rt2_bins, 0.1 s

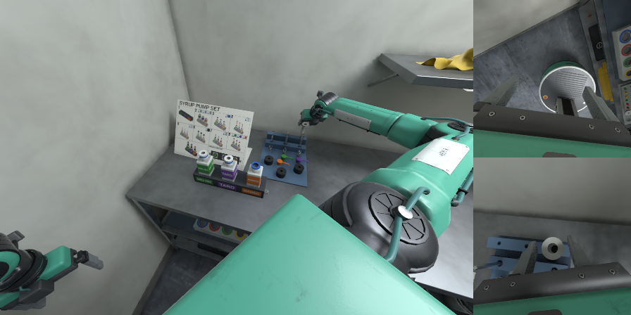R 456 -825 159, 44 -37 -82, -65 -76 0, 51. L 436 231 119, 0 0 -100, 0 -100 0, 110. Base. Head -40 44. Camera 117 -54 631, 55 -46 -70, -64 -77 0

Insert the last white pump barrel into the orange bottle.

0 128 128 128 128 128 128 185 128 128 128 128 128 128 0 128 128 128 128 128
